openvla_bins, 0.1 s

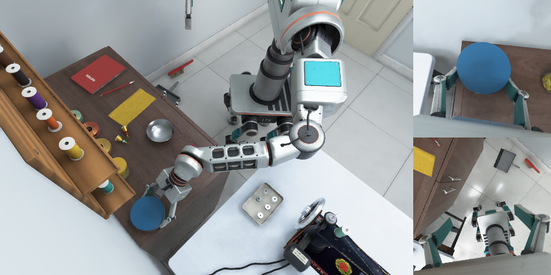R -73 -508 1039, -6 50 86, 0 -87 50, 144. L -184 254 866, -52 69 49, -60 -71 37, 107. Camera 1710, 6 -50 -86

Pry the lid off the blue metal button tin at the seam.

128 128 128 128 128 128 255 128 128 128 129 129 127 224
